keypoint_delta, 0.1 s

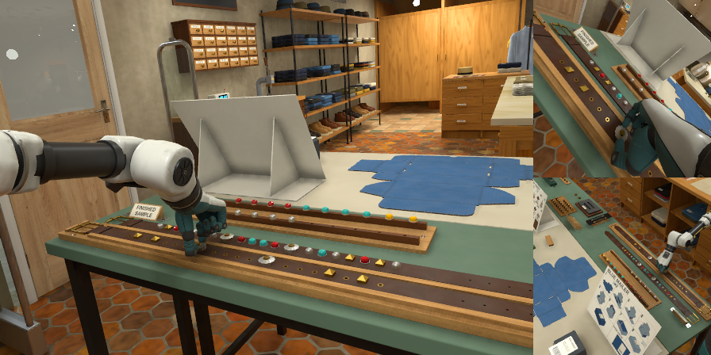R -156 321 699, 1 100 5, 20 -5 98, 12, tips 17 27 107, 17 65 108, 6 43 68, -10 41 61, -21 40 55. Base. Camera 343, -3 27 96, 100 10 0

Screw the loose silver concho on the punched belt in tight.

R497502500501499513506500486t500502499i501495498m500500499r500500500l500500500 B500500500
